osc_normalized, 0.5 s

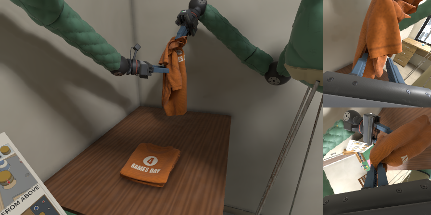R 664 -78 457, -11 74 -66, 11 -66 -75, 5. L 692 -16 330, -40 -90 -17, -91 41 0, 46. Base. Camera 26 563 501, 71 -59 -38, -65 -76 -4

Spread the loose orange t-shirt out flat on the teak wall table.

[0.000, -0.003, 0.000, 0.000, 0.000, 0.000, 0.95, -0.062, -0.139, -0.031, 0.000, 0.000, 0.000, 0.22, 0.000, 0.000, 0.000]
